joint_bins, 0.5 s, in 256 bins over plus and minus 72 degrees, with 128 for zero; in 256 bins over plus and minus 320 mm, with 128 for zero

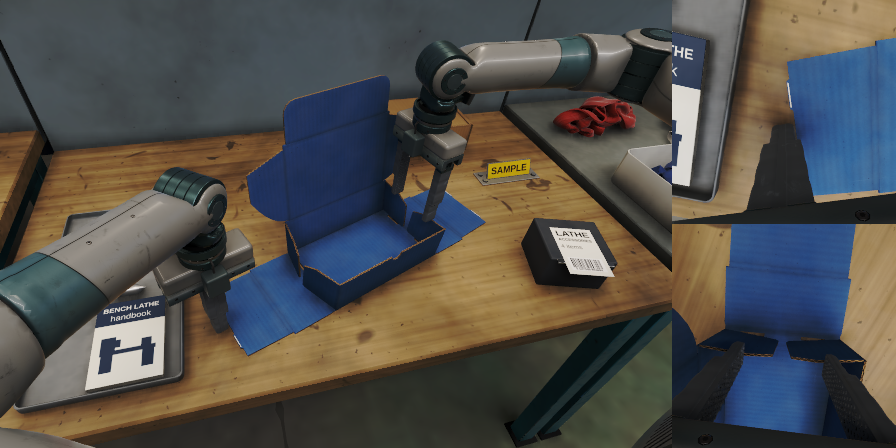R joints 89 32 -90 101 89 -89 -19, 604 -130 90, 0 0 -100, -100 2 0, 82. L joints 87 48 -99 103 85 -79 -121, 594 281 12, 0 0 -100, 4 -100 0, 0. Torso joints 625. Base. Camera 180 366 612, 58 -43 -69, -55 -83 5

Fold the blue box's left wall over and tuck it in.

128 128 128 128 128 128 128 164 132 128 131 130 132 124 129 1 128 128 128 128
